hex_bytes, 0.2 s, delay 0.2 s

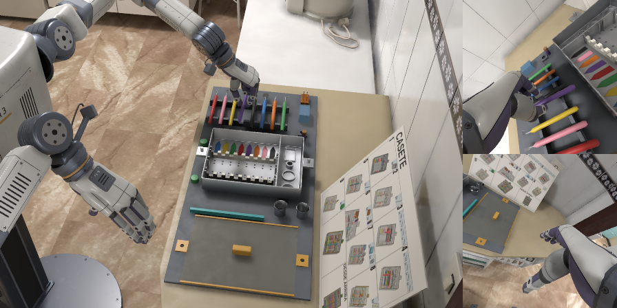R -190 810 637, 0 100 0, 94 0 -33, 96, tips 15 -12 123, 21 106 124, 4 106 125, -13 107 122, -28 104 102. L 56 1009 1227, 0 100 0, -99 0 13, 0, tips 15 -37 124, 16 -57 126, 6 -44 69, -10 -40 61, -21 -40 55. Base. Camera 1078, 1 71 71, 100 -2 0

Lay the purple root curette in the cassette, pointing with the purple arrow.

800800800800800800000800800800800800800800800800800800800800800800A2F7B07E28008037CDFFC8008008008008008008007FF7E88017F67EE7FF7FF7F1800800800
